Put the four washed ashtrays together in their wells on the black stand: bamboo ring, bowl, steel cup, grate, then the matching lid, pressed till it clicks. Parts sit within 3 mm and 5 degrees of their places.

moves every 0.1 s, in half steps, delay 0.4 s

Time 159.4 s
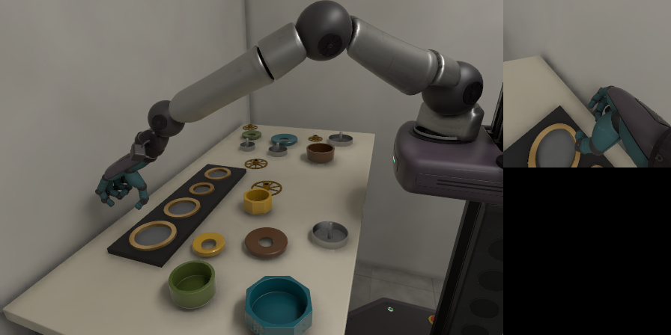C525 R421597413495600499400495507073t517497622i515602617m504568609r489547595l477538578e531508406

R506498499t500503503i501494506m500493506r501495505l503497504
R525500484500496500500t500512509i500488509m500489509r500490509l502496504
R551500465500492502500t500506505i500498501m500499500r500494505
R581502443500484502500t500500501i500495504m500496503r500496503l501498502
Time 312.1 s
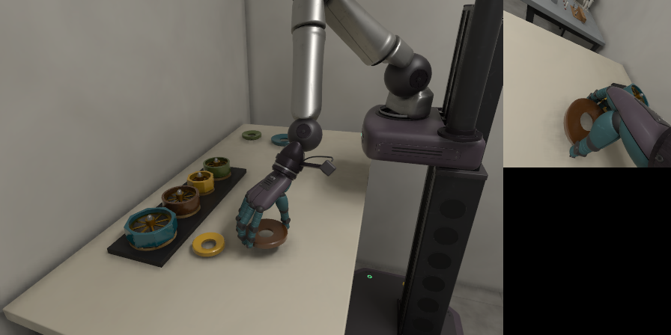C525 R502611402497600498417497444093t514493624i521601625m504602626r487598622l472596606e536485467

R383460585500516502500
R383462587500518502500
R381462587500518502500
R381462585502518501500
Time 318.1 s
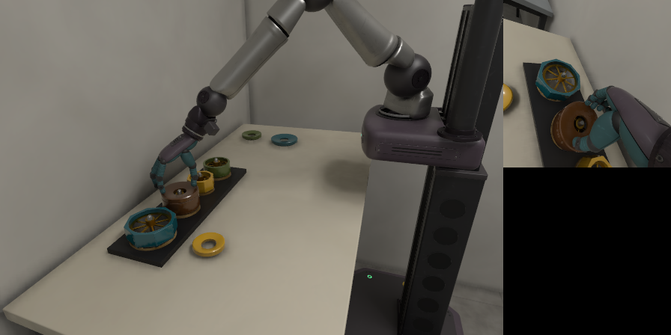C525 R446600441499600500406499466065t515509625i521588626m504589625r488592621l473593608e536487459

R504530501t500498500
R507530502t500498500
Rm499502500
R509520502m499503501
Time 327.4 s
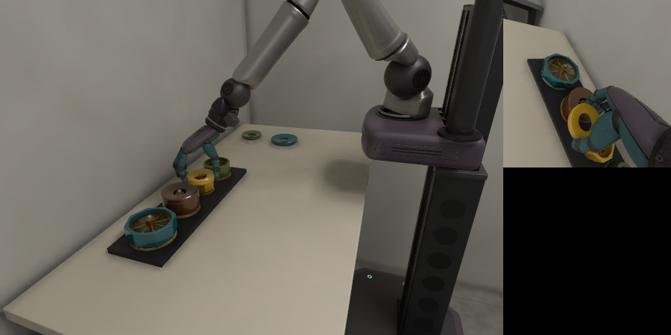C525 R459595451500600500401500483068t515504625i521587625m504589626r487583622l472584609e545477462

R498534523e475522541
R500520510e485514524
R501506504500500502500e494506510
Re497502503
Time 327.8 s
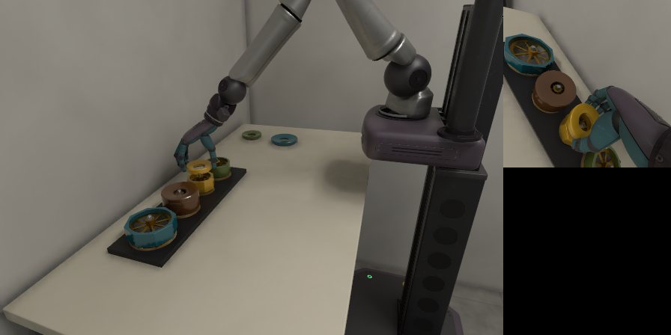C525 R456598466501600500400500493068t515504625i521587625m504588625r487583622l472584609e541479470

hold
hold
hold
hold
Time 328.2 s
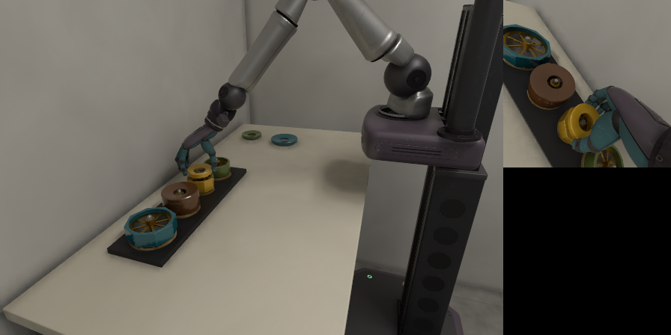C525 R456601467500600500400500493068t515504625i521587626m504588625r487583622l472584609e539481473

R502502501
R502506501
R502510501
R502510501
R502510501
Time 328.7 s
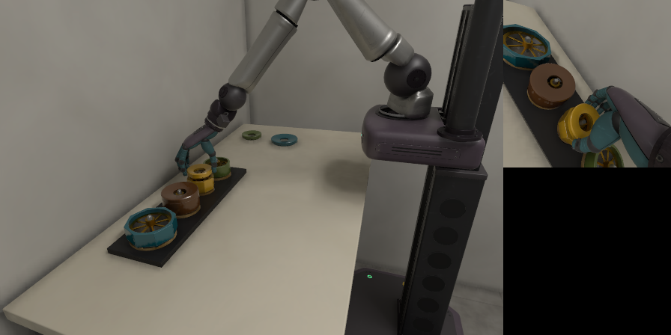C525 R456601467500600500400500493068t515504625i521587626m504588625r487583622l472584609e539481473

R502510501
hold
hold
hold
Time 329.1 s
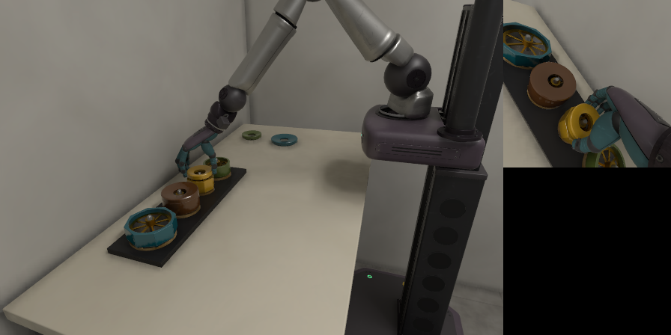C525 R456603467500600500400500493068t515504625i521587626m504588625r487583622l472584609e538482475

hold
R504498501
R505500503t501516500i499491500m500495500r501498500
R505498503t500505500i500497500m500498500r500499500
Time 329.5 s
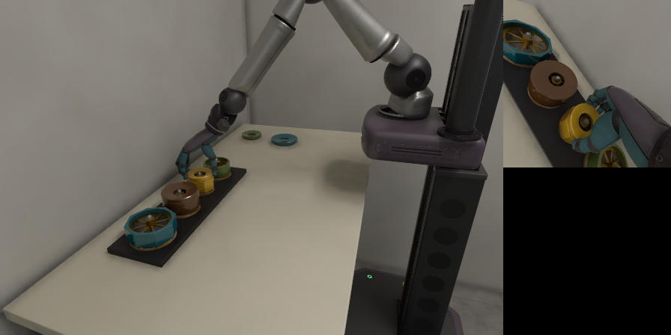C525 R456604467500600500400500493068t515504625i521587626m504588625r487583622l472584609e538483476

R505498503t500499500i500501500m500501500r500501500l500501500
Rt500497500i500503500m500503500r500503500l500502500
Rt500495500i500505500m500505500r500505500l500506500
Rt500494500i500508500m500508500r500513500l500510498
Rt500497500m500505500
Ri500503500l500506497
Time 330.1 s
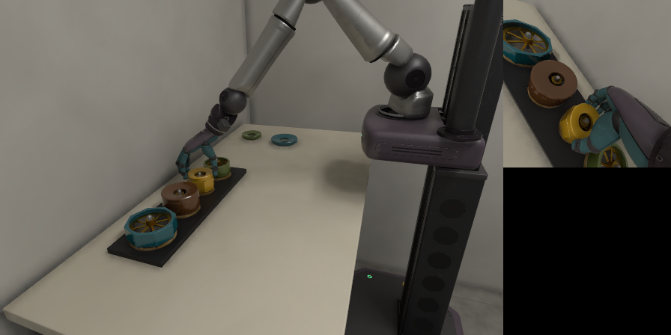C525 R456604467500600500400500493072t515502625i521589625m504590625r487584622l472585609e538483476

hold
hold
R502496501l500500501
R502486501
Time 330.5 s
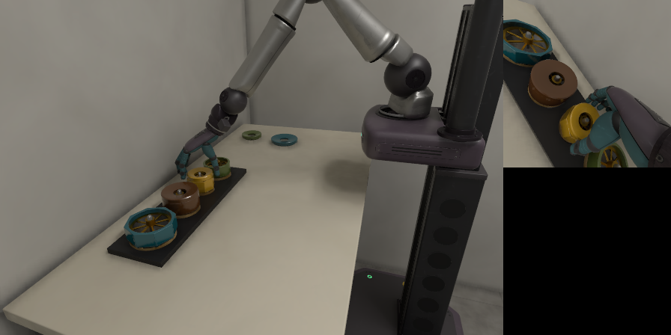C525 R456604467500600500400500493084t515497625i521597626m504597626r487596622l472595607e538483476

R502478501
R502472501l500501500
R502472501
R502478501
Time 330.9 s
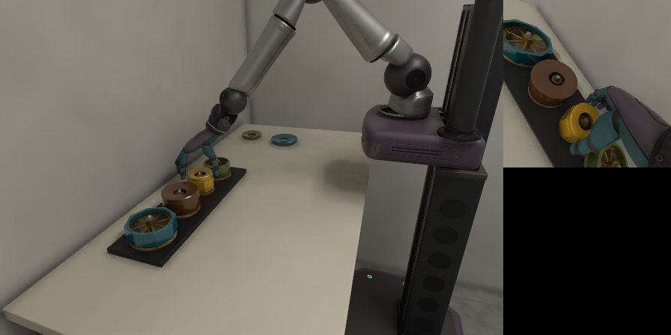C525 R456604467500600500400500493084t515497625i521596626m504597626r487597622l472596606e538482476

hold
hold
Rt500504500i500495500m500495500r500495500l500495502
Rt500510500i500489500m500489500r500489500l501490503
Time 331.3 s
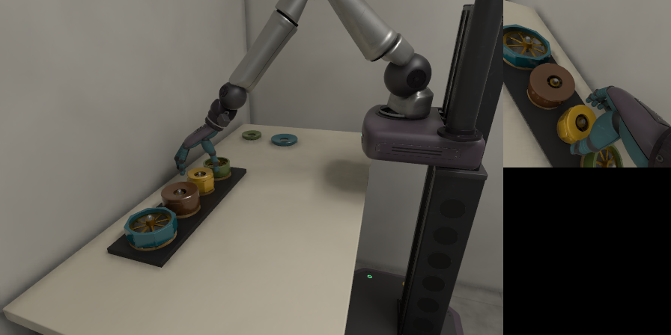C525 R456600467500600500400500493084t515497625i521596626m504597626r487597622l472597606e540480473

Ri500489500m500488500r500489500l501490503
Rt500509500i500489500m500488500r500489500l500492501
Rt500509500i500496500m500495500r500495500l500494500
Ri500496500m500495500r500495500
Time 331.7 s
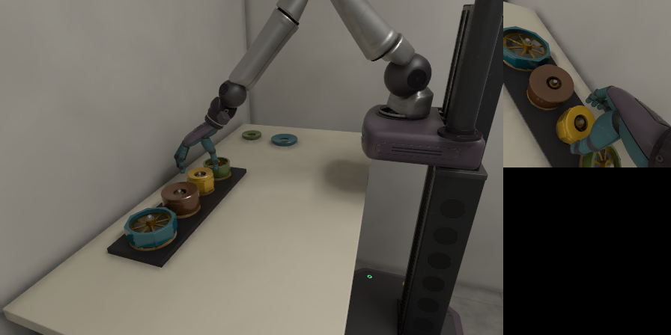C525 R456599467500600500400500493070t515504625i521589626m504589626r487589622l473590609e540480472

Rt500500499m500498500l500498500
Rt501506499i500493499m500495499
Rt500502500i500498500m500498500
Rt500511499i500495499m500497499
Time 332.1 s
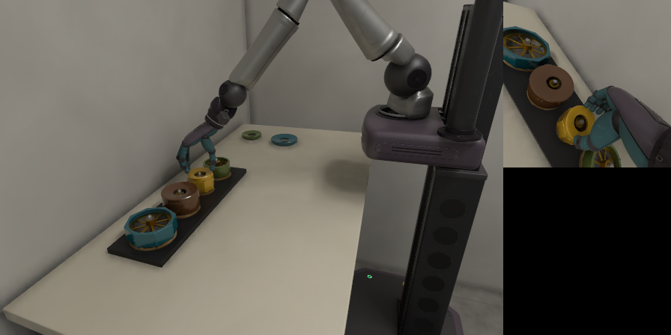C525 R456599467500600500400500493054t515513625i521582626m504581626r487582622l473583609e540480472

R502500501t500499500i500502500m500502500
R502504501
R502510501
R502518501t500497500
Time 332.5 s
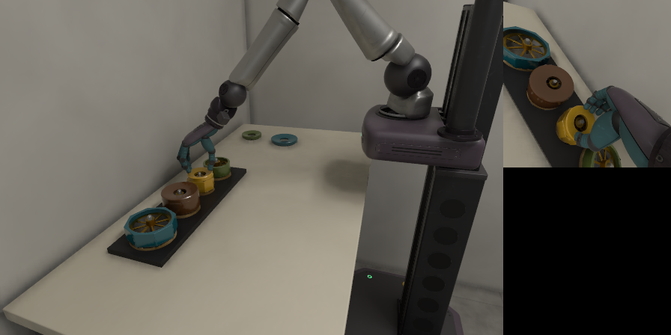C525 R456599467500600500400500493045t515517624i521577625m504578625r488580622l473582609e540480472

R502522500
R504528501
R504532501
R504532501m500501501
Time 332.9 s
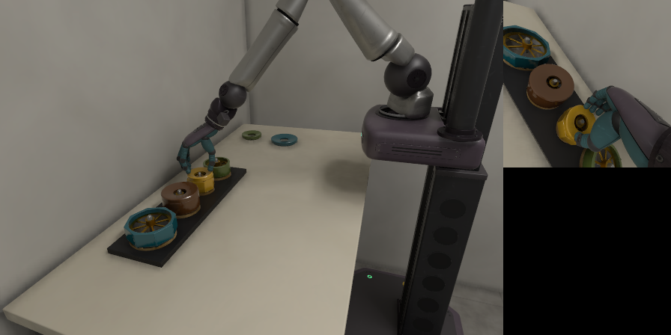C525 R456600467500600500400500493049t515515624i521579625m504579625r488580622l473582609e540481473

Rt500500501i500502501
R504522501
R506510500
R506496500i500503501m500502501
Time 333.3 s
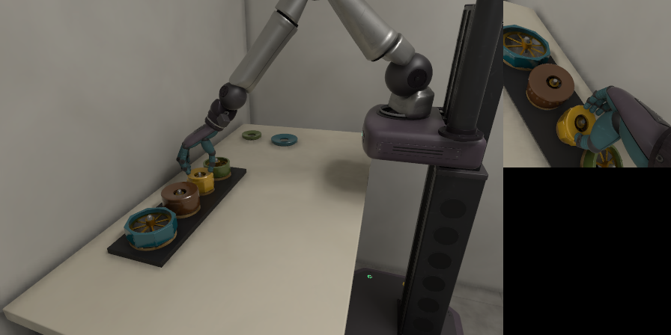C525 R456601467499600500400499493049t515514624i521578625m504579625r488580622l473582609e539481474

R504486501
R504484501
hold
Ri500499500
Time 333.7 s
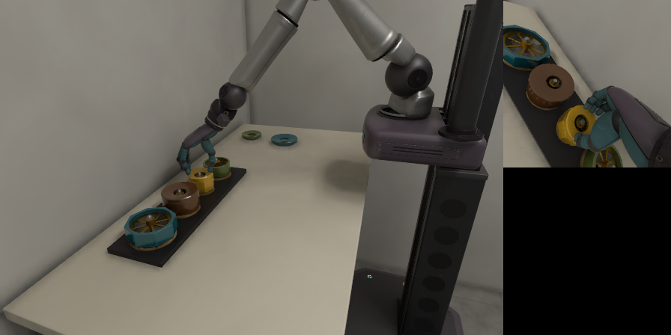C525 R456601467500600500400500493049t515515624i521579626m504579625r488580622l473582609e539481473

Rm500499500
Ri500499499
hold
R503496505t500495500i500506500m500506500r500505500l500506500
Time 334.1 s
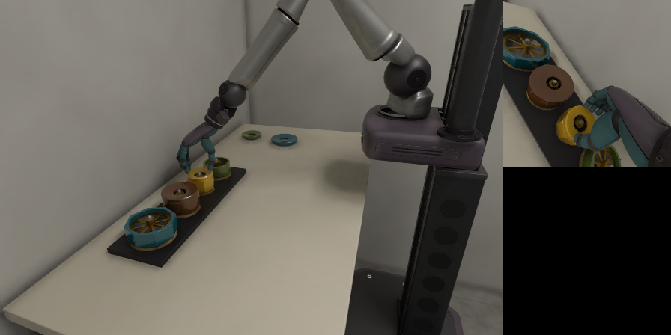C525 R456599467500600500400500493051t515514625i521580626m504580626r488580622l473582609e541480472

R511490526500502500500t500483500i500518500m500517500r500516500l500516497
R520486555500504500500t500478499i500524499m500525499r500520500l500520493
R531488591500510500500t500482499r500516499
R540494618500514500500t500489498r500510499l500507497
R544502635500518500500m500503500r500507500l500503499
R548508643500520500500i500501500r500504500
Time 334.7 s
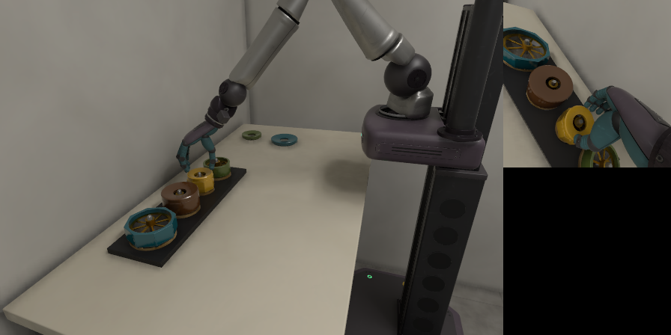C525 R457598470500600500400500494080t515500625i521596626m504595626r487594622l472596606e542479474

R548510645500522500500
R548512645500524500500
R548514645500524500500
R548514645500526500500
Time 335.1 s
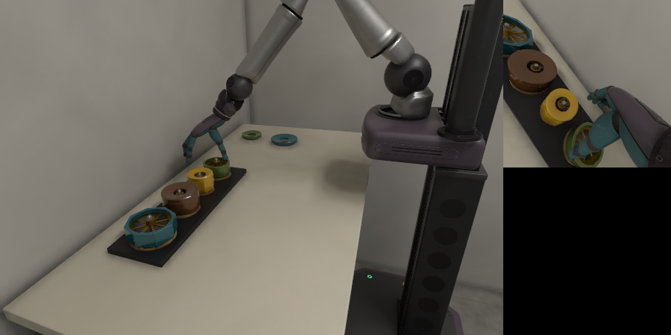C525 R462597486500600500400500501096t515489623i521604624m504605625r487605622l472604602e546477489

R548514645500526502500
R548514645500528502500
R548514645500528502500
R548514645500528500500
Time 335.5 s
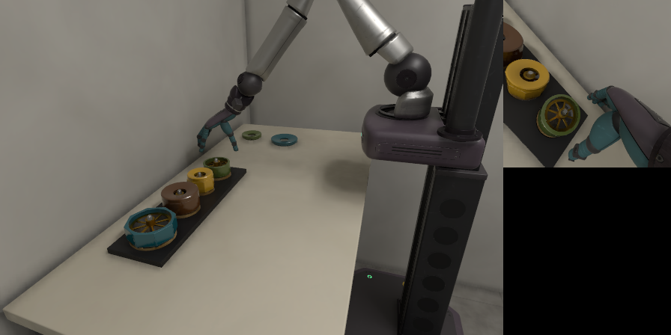C525 R469600509500600500401500513096t515489623i521605624m504605625r487606622l473603603e551478505

R546514645500528500500
R548516645500528500500
R548514645500526500500
R548514645500526500500
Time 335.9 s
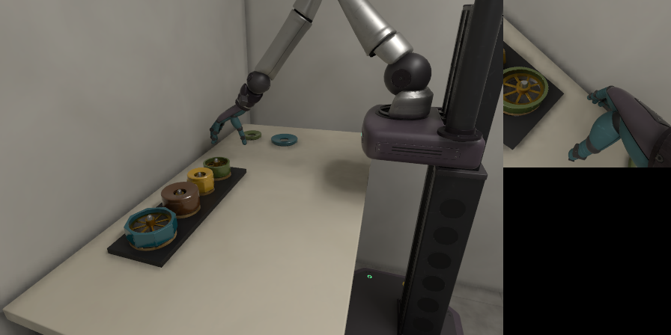C525 R476602531499600500404499528096t515489623i521605624m504605625r487606622l473603603e556480517

R548514643500524500500e513530542
R548516643502522501500e508534539
R547520639502518501500e504538540
R543522632502516501500e502542541
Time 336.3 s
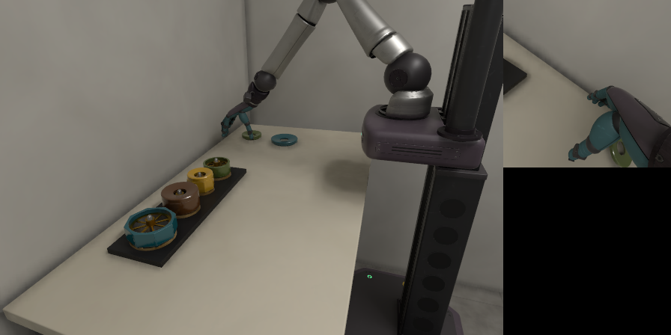C525 R483604554500600500409500542096t515489623i521605624m504605625r487606622l473603603e560484524

R535526607500512500500e501542539
R526528578500508500500e502538534
R518520547
R510512522
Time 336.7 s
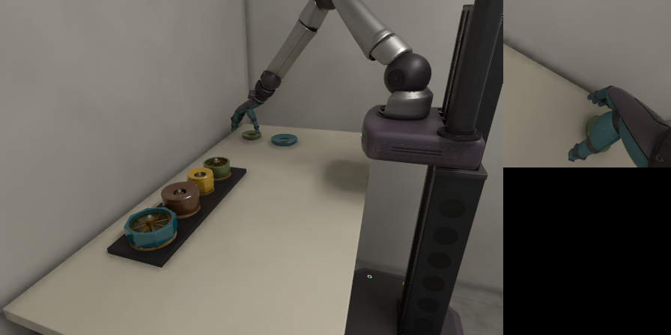C525 R490607576499600500414499552096t515489623i521605624m504605625r487606622l473603603e561489531

hold
hold
hold
hold
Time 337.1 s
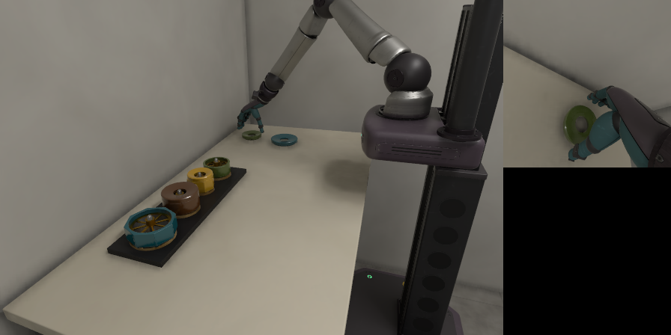C525 R494611589499600500417500555096t515489623i521605624m504605625r487606622l473603603e561494535

hold
hold
R499498496
hold
hold
R501498498
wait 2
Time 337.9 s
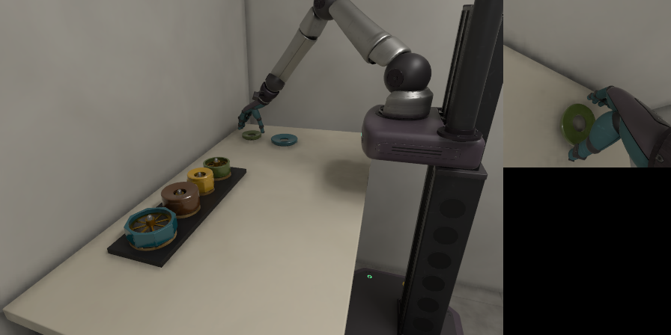C525 R494612589499600500417499556096t515489623i521605624m504605625r487606622l473603603e561494535

R502514500
R502528500
R502536500
R501532498
R501522498
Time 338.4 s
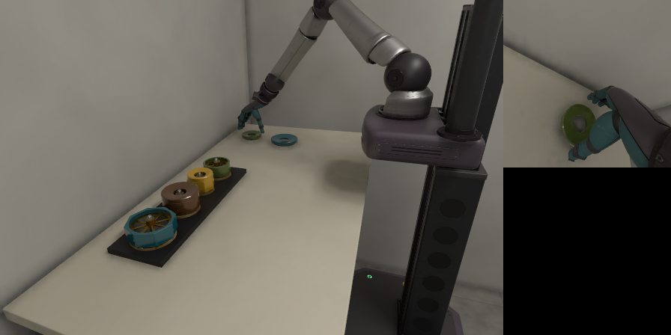C525 R494613589499600500417499556096t515489623i521605624m504605625r487606622l473603603e561494535

hold
hold
Rt500510501i500495501m500494500r500494500l500495503
Rt500517501i500488501m500488500r500488500l500490505
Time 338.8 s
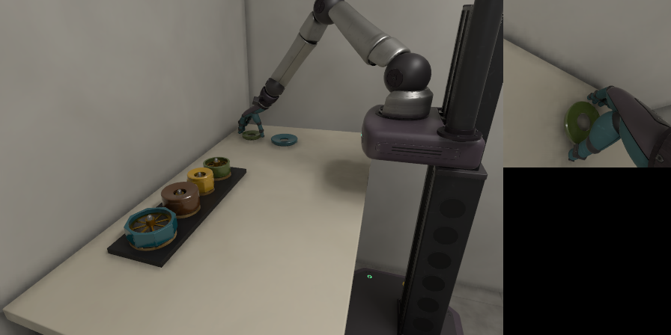C525 R494617589499600500417499556096t515489623i521605624m504605625r487606622l473603603e562498539

Ri500487501m500488500r500488500l500490505
Rt500501500i500489500m500488500r500488500l500491503
Rt500506501i500500501m500499500r500498500l499500500
Rt500516501i499497501m500498500l500503499
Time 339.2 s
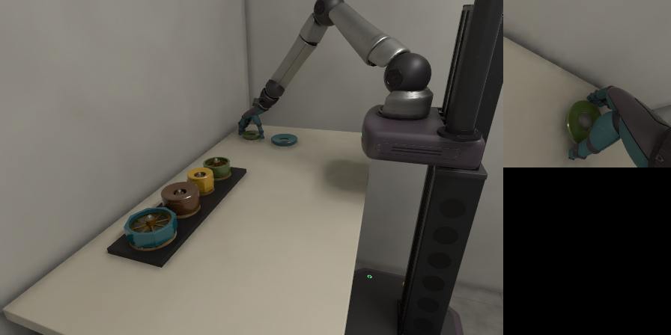C525 R494618589499600500417499556087t515497624i521599626m504600625r487600622l473598606e562499539

Rt500528500i499494501m500499500
Ri499489501m500495500
Rm501492500r500496500
Rt500521499i500487501m501491500
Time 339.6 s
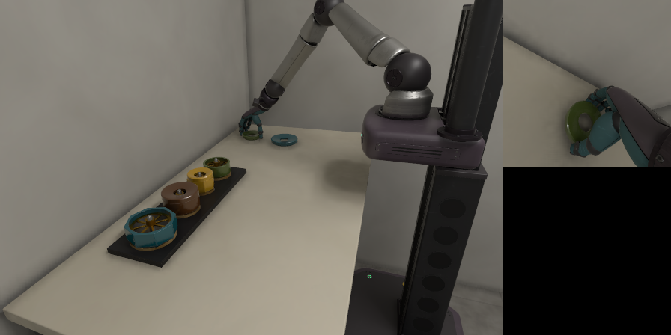C525 R494618589499600500417499556082t515499624i521597626m504597625r487592622l472593608e562499539

hold
R501488498
R502478500
R502464500
R502458500
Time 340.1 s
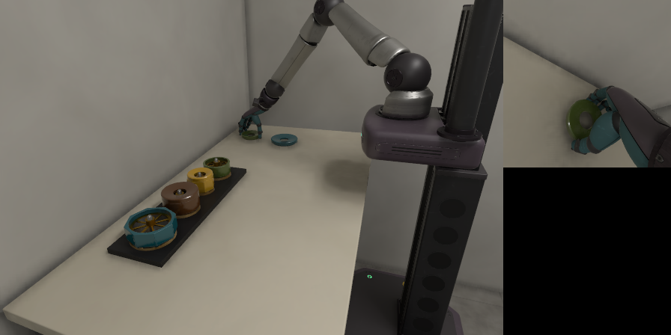C525 R494618589499600500417499556080t515502624i522597625m504598625r487593621l473594607e562499539

R502464500
R501476498
hold
hold
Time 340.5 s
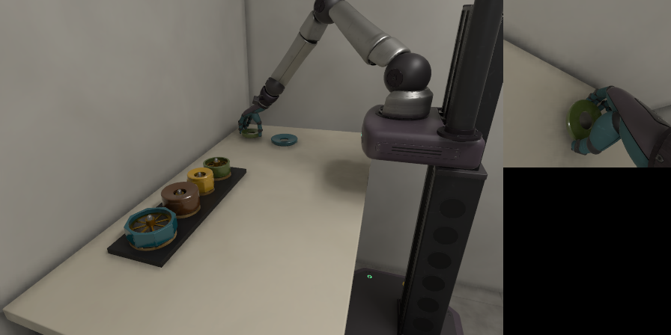C525 R494613589499600500417499556080t515502624i522597625m504598625r487592621l473594607e562496537

hold
hold
R495484472
R486472444500498500500
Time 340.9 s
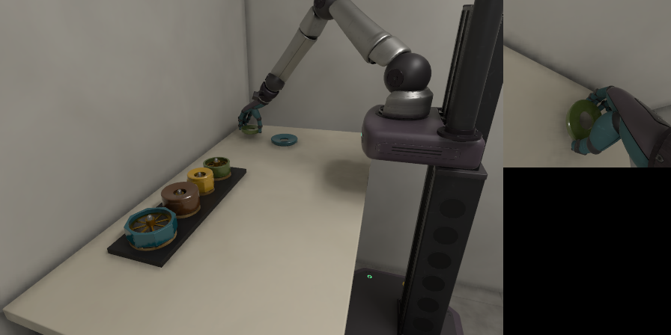C525 R494611588499600500417499556080t515502624i522597625m504598625r487592621l473594607e561494535

R474462405500494500500
R466462379502488500500
R461468359502486500500
R461472351500484500500
R460476347500482500500
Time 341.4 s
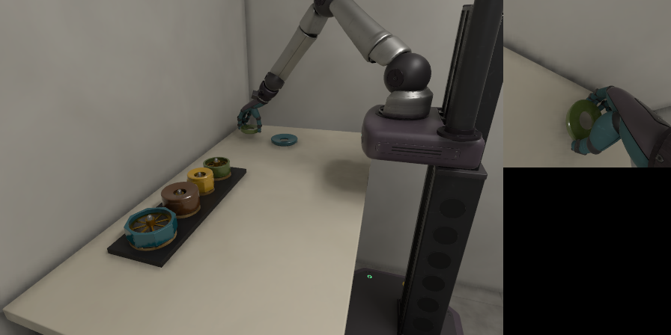C525 R492608582499600500416499555080t515502624i522597625m504598625r487592621l472594607e561490532

R458476348500480500500
R459478350500480500500
R459478350500478500500
R460478349500478500500e475474432
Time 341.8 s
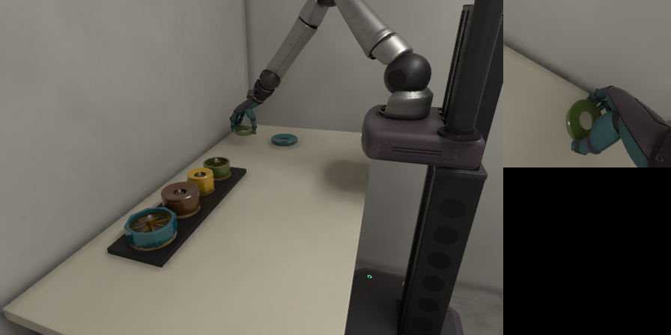C525 R486604560499600501412499548080t515502624i522597625m504598625r487592621l473594607e560483524

R460476349500478500500e473476426
R460476349500480500500e469478415
R460476349500482500500e465480401
R459478350500482500500e464482387
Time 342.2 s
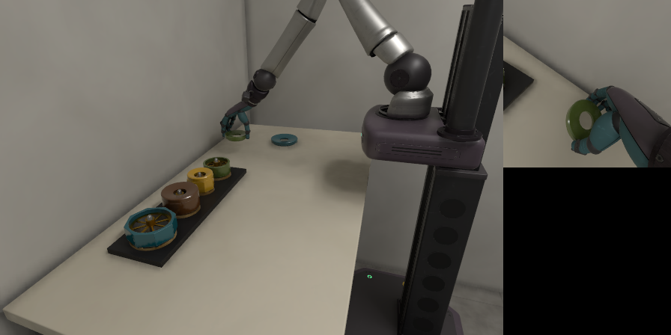C525 R479601537499600501407499538080t515502624i522597625m504598625r487592621l473594607e557478514

R459478351500484500500e465486377
R464486365500486500500e467494383
R470498386500490500500
R480520420t501522500i498488502r501497500
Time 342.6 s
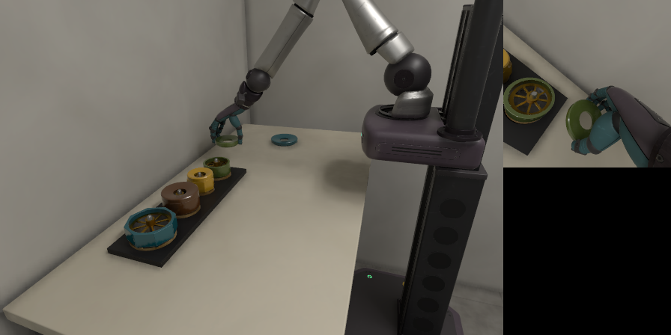C525 R472597514499600501404499528080t515502624i522597625m504598625r487592621l473594607e552475500

R490536451
R497534478
hold
hold
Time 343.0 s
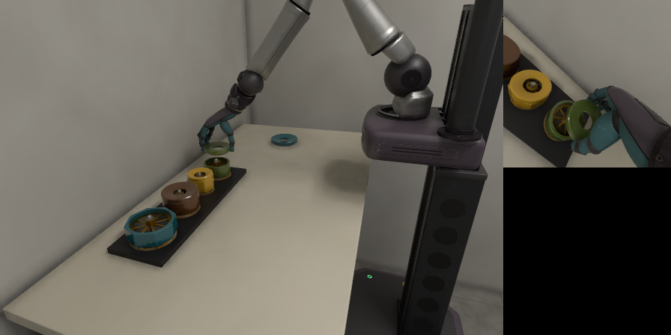C525 R467597494499600501402499522080t515502624i521597625m504598625r487592621l473594607e547474485

hold
R502498500
hold
hold
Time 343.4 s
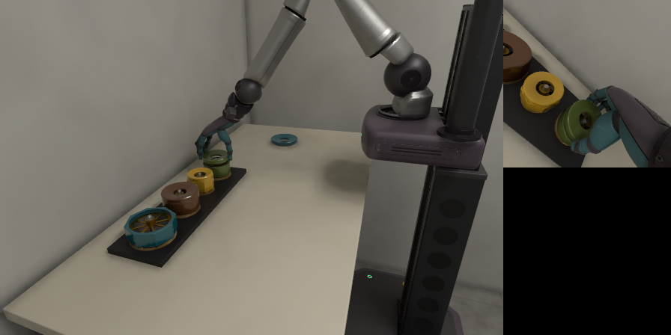C525 R466601491500600501402499522080t516502625i521597626m504597625r488592621l473594607e545477488

R502502501t499523499i499488501r501498500
R502506501
R502510501
R502512501
R502512501
R502510501
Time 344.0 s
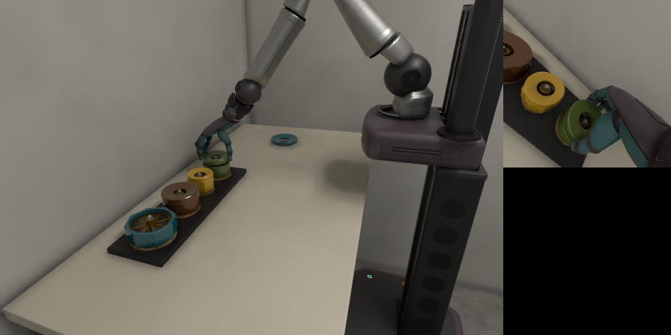C525 R466602491499600501402499521080t515502625i521597626m504598625r488592621l473594607e544478489

hold
hold
hold
hold
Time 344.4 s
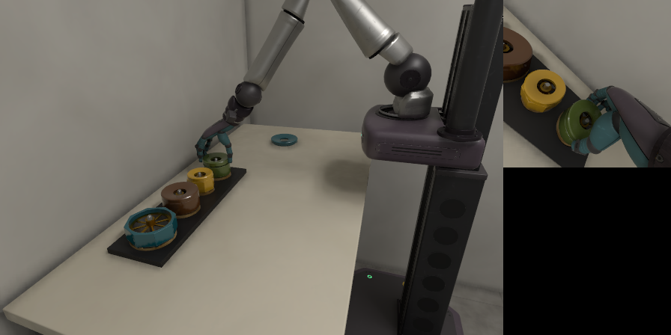C525 R466604491499600501402499521080t515502624i521597626m504598625r488593621l473594607e543479491

hold
hold
R505500503
hold
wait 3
